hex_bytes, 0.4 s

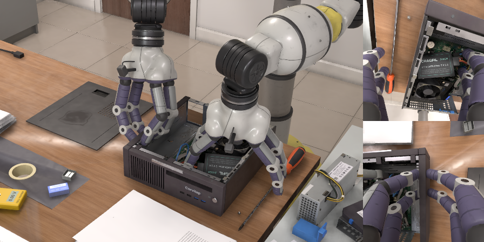R -76 850 1221, -1 93 -38, -84 19 51, 11, tips 29 -19 234, 29 18 233, -29 21 233, -29 -6 231. L 156 882 1118, 4 99 16, -96 0 28, 202, tips 29 115 235, 29 -115 234, -29 -116 235, -29 116 235. Camera 930, 1 55 84, 100 -2 0

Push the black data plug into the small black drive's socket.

8007FF800800800800FFF8008008008008008008008008008008008007B28077C4800800800000800800800800800800800800800800800800
